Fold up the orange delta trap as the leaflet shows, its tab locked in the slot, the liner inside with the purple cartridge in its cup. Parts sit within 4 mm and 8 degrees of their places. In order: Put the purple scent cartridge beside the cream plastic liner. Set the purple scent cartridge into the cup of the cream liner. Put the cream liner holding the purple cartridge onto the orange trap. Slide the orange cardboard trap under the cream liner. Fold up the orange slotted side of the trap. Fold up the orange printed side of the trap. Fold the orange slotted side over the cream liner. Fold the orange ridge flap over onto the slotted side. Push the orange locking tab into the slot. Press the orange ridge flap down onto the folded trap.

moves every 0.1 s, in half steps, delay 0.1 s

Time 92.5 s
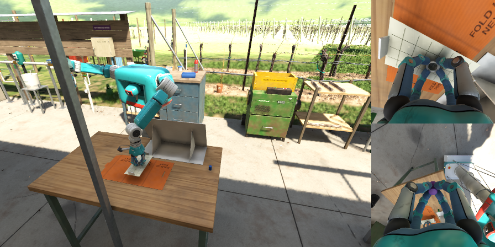C528 R294606568500600500598500519013t500488623i512500623m500513623r486500623e275574635 L432675456500600500416500554021t500517622i517500622m500482622r483500622e475577494

Rt500511494i485496492m501485492r515496492 Li488503494r511503495
Ri485496492m501485492r515496492 L502496499i488503494r511503495
Ri485496492m501485492r515496492 Li488503494r511503495
Ri485496492m501485492r515496492 Li488503494r511503495
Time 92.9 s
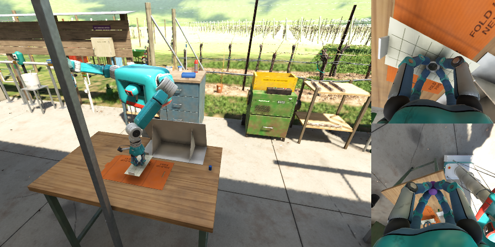C528 R294606568500600500598500519012t500488623i512500623m500513623r486500623e275574635 L432675456500600500416500554021t500517622i517500622m500482622r483500622e475577495

Ri485496492m501485492r515496492 Li488503494r511503495
Ri485496492m501485492r515496492 Li488503494r511503495
Ri485496492m501485492r515496492 L501504502i488503494r511503495
Ri485496492m501485492r515496492 L498526505i488503494r511503495
Ri485496492m501485492r515496492 L496544506500498500500i488503494r511503495
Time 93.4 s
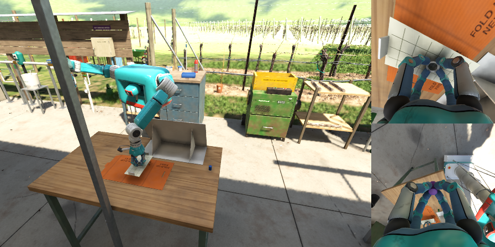C528 R294606568500600500598500519012t500488623i512500623m500513623r486500623e275574635 L432676456500600500416500554021t500517622i517500622m500482622r483500622e474578494

Ri485496492m501485492r515496492 L497542503500496500500i488503494r511503495
Ri485496492m501485492r515496492 L498532501i488503494r511503495
Ri485496492m501485492r515496492 L501524502i488503494r511503495
Ri485496492m501485492r515496492 L502518504i488503494r511503495
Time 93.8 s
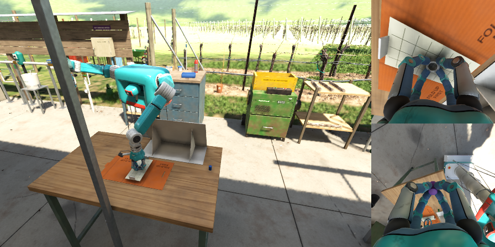C528 R294606568500600500598500519012t500488623i512500623m500513623r486500623e275574635 L431685456500600500415500553021t500517622i517500622m500482622r483500622e472584493

Ri485496492m501485492r515496492 Li488503494r511503495
Ri485496492m501485492r515496492 L500500500t500494497i492502497m500509496r508502497
Ri485496492m501485492r515496492 Lt500499499i498500499m500502499r502500499
Ri485496492m501485492r515496492 Lt500501500i501500500m500499500r499500500
Ri485496492m501485492r515496492 Lt500502500i503500500m500498500r498500500
Ri485496492m501485492r515496492 Lt500504500i504500500m500496500r497500500
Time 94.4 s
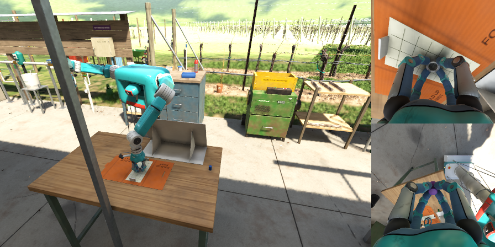C528 R294606568500600500598500519012t500488623i512500623m500513623r486500623e275574635 L431687456500600500415500553023t500518622i518500622m500481622r481500622e471586493

Ri485496492m501485492r515496492 Lt500506500i506500500m500494500r495500500
Ri485496492m501485492r515496492 Lt500508501i507500501m500493501r493500501
Ri485496492m501485492r515496492 Lt500508502i508500502m500492502r492500502
Ri485496492m501485492r515496492 L501492502t500508502i508500502m500492502r492500502
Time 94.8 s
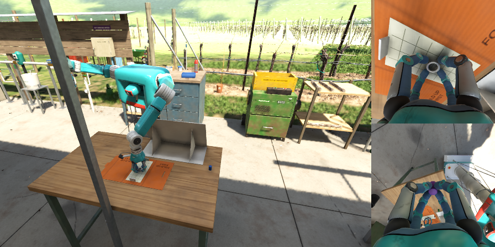C528 R294606568500600500598500519012t500488623i512500623m500513623r486500623e275574635 L431687456500600500415500553032t500522622i522500621m500477622r478500622e471586493

Ri485496492m501485492r515496492 L503470501i507500502m500493502r492500502e498476501
Ri485496492m501485492r515496492 L504446500t500501501i502500501m500498501r498500501e509458505
Ri485496492m501485492r515496492 L511430500t500498500i499500500m500502500r502500500e523454508
Ri485496492m501485492r515496492 L529434496500496500500i497500499e537460510
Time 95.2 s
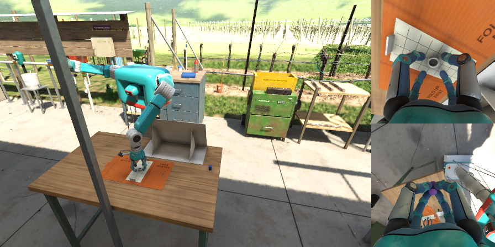C528 R294606568500600501598500519012t500488623i512500623m500513623r486500623e275574635 L431682456500600500415500553046t500529624i529500624m500470624r470500624e472581494

Ri485496492m501485492r515496492 L560456487500486500500m500503499e558480512
Ri485496492m501485492r515496492 L586476478500478500500e568500512
Ri485496492m501485492r515496492 L600490475500476500500t500499500m500501500
Ri485496492m501485492r515496492 L603494476500478500500
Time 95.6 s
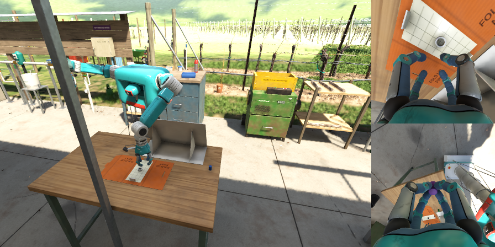C528 R294606568500600500598500519012t500488623i512500623m500513623r486500623e275574635 L443672453500600500411500545041t500527623i527500623m500473623r473500624e483576496

Ri485496492m501485492r515496492 L602496478499478498500
Ri485496492m501485492r515496492 L595494479499480498500
Ri485496492m501485492r515496492 L577496482500484500500
Ri485496492m501485492r515496492 L551496487500488500500
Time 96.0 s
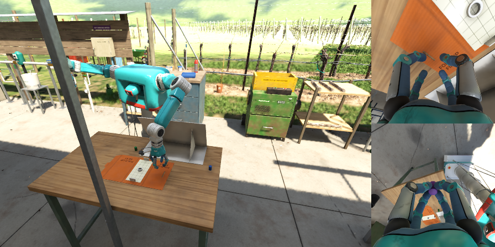C528 R294606568500600500598500519012t500488623i512500623m500513623r486500623e275574635 L464671448500600500405500530040t500526623i527500623m500473623r473500624e495577500

Ri485496492m501485492r515496492 L524496494
Ri485496492m501485492r515496492
Ri485496492m501485492r515496492 L501498502
Ri485496492m501485492r515496492 L501498502
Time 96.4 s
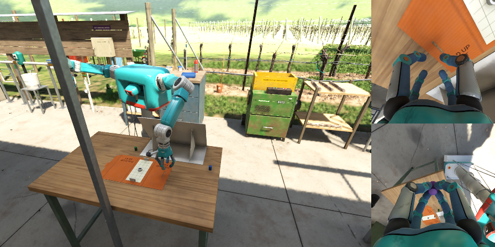C528 R294606568500600500598500519012t500488623i512500623m500513623r486500623e275574635 L471671446500600500403500525040t500526623i527500623m500473623r473500624e497577501

Ri485496492m501485492r515496492
Ri485496492m501485492r515496492
Ri485496492m501485492r515496492 Lt500504501i506500502m500497501r495500501
Ri485496492m501485492r515496492 Lt500517504i521500505m500484504r479500503
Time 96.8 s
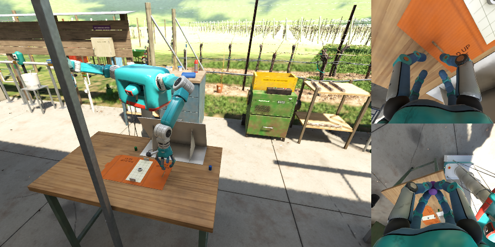C528 R294606568500600500598500519012t500488623i512500623m500513623r486500623e275574635 L471671446500600500403500525040t500526623i527500623m500473623r473500624e497577501

Ri485496492m501485492r515496492 Lt500533503i550500498m500467503r454500499
Ri485496492m501485492r515496492 Lt500539499i558500488m500460499r444500490
Ri485496492m501485492r515496492 Li543500486m500468496r455500486
Ri485496492m501485492r515496492 Lt500517496i522500489
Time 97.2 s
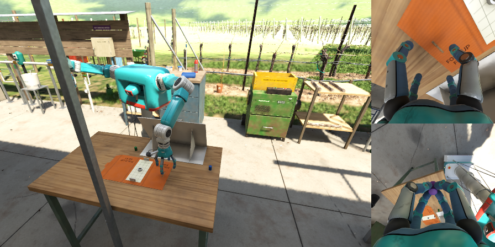C528 R294606568500600500598500519012t500488623i512500623m500513623r486500623e275574635 L471671446500600500403500525096t500556627i567500625m500446627r435500625e497577501

Ri485496492m501485492r515496491 Li511500493r489500493
Ri485496492m501485492r515496491 Li509500494r491500494
Ri485496492m501485492r515496492 Lt500499500i507500494m500501500r492500494
Ri485496492m501485492r515496492 L501500502t500488500m500510500
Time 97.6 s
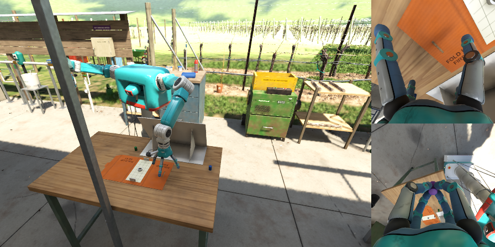C528 R294606568500600500598500519012t500488623i512500623m500513623r486500623e275574635 L471671446500600500403500525126t500572623i592500612m500428623r409500613e497577501

Ri485496492m501485492r515496492 L501502502m500512500
Ri485496492m501485492r515496492 L500504500t500489499m500510499
Ri485496492m501485492r515496492 L500506500t500493499m500510499
Ri485496492m501485492r515496492 L501508502t500494500m500511500
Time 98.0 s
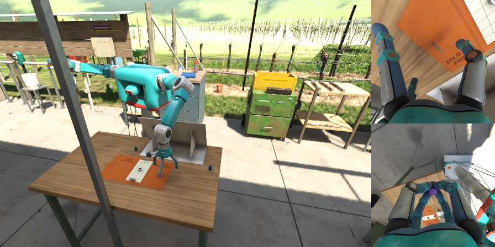C528 R294606568500600500598500519012t500488623i512500623m500513623r486500623e275574635 L471672446500600500403500525108t500560624i593500612m500440624r403500608e497578500

Ri485496492m501485492r515496492 L501508502t500495500m500512500
Ri485496492m501485492r515496492 L501510502t500495500m500512500
Ri485496492m501485492r515496492 L501512502t500494500m500512500
Ri485496492m501485492r515496492 L503512501t500492500m500512500
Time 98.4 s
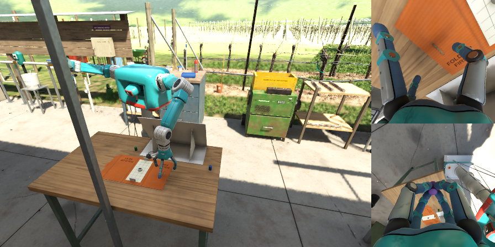C528 R294606568500600500598500519012t500488623i512500623m500513623r486500623e275574635 L471675446500600500403500525088t500554623i593500612m500452623r403500608e496579500

Ri485496492m501485492r515496492 L503514501t500492500m500512500
Ri485496492m501485492r515496492 L503514501t500492500m500512500
Ri485496492m501485492r515496492 L500514500t500493500m500512500
Ri485496492m501485492r515496492 L501514502t500489500m500512500
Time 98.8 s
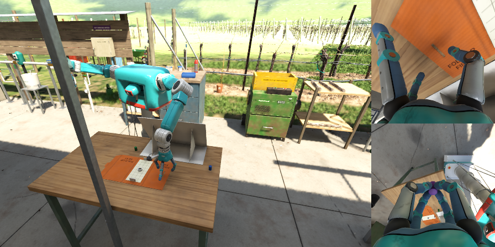C528 R294606568500600500598500519012t500488623i512500623m500513623r486500623e275574635 L471678446500600500403500525066t500544623i593500612m500466623r403500608e496581499

Ri485496492m501485492r515496492 L501512502501498502500t500488500m500508500
Ri485496492m501485492r515496492 L501510502t500488500m500506500
Ri485496492m501485492r515496492 L501510502t500487500m500504500
Ri485496492m501485492r515496492 L500508500t500497499m500503499
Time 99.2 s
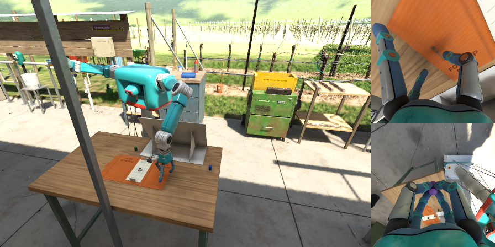C528 R294606568500600500598500519012t500488623i512500623m500513623r486500623e275574635 L471682446500600500403499524042t500532623i593500612m500476623r403500608e495584499

Ri485496492m501485492r515496492 L500506500t500496498i503500498m500510497r501500501
Ri485496492m501485492r515496492 L501504502t500495500i504500497m500501500r501500500
Ri485496492m501485492r515496492 L501504502t500495499i503500497m500504498
Ri485496492m501485492r515496492 L501504502t500492498i499500501m500508496r502500502
